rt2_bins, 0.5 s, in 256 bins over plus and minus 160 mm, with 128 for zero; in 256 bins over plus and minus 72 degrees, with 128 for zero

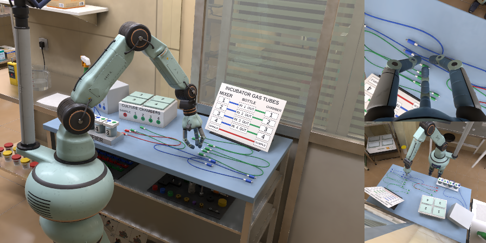R 406 -317 88, 1 -27 -96, 18 95 -26, 20, tips 0 -18 147, 15 9 147, -15 9 146. Base. Camera -963 -968 897, 80 43 -42, 49 -87 5

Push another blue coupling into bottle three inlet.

0 122 98 96 131 134 144 219 128 128 128 128 128 128 128 128 128 128 128 128
